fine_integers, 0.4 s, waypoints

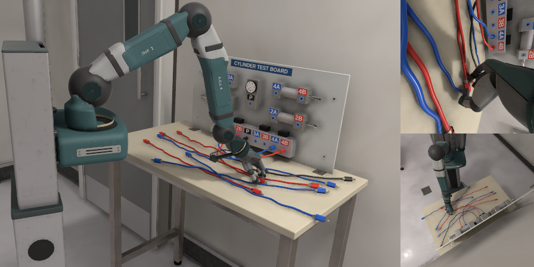R 605 -76 852, 27 -50 -82, 84 54 -5, 8, tips 16 31 105, 17 65 108, 6 43 74. Base. Camera -114 -1030 1396, 42 85 -31, 90 -43 5
60550,-7631,85187,12317,22896,-4498,777,1617,3136,10544,1745,6479,10791,643,4347,7420,0,0,0

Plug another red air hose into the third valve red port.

60392,-7723,84699,12284,23013,-4571,411,1713,3310,10646,1742,6261,10753,638,4370,7426,50,0,11
